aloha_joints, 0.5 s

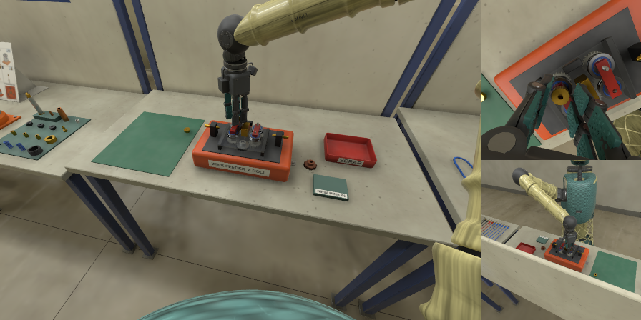R joints 135 25 47 102 128 67 122, 725 -74 153, 0 0 -100, -93 -36 0, 32. Torso joints 498. Base. Head -7 44. Camera 132 -11 530, 71 -9 -70, -13 -99 0
[2.352, 0.438, 0.825, 1.774, 2.238, 1.173, 2.124, 0.29, 0.498, 0.000, 0.000, 0.000, -0.129, 0.770]

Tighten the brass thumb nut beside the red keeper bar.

[2.229, 0.521, 1.007, 1.774, 2.096, 1.298, 1.097, 0.29, 0.498, 0.000, 0.000, 0.000, -0.129, 0.770]
